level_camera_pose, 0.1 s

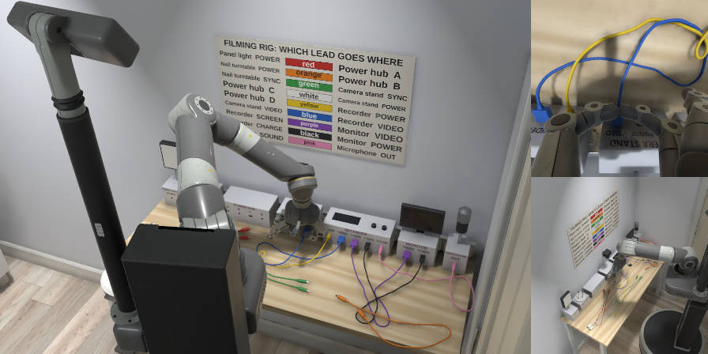R 52 1269 1397, 2 98 18, -94 -5 33, 0, tips 0 -13 158, 30 107 170, 0 8 160, -30 107 170. Base. Camera 1312, -3 59 81, 100 6 0
R513817599502598518406495533000t500500500i500500500m500500500r500500500 B500500500

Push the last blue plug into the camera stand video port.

R514817602502598519406496533000t500506496i500499501m500491495r500499501
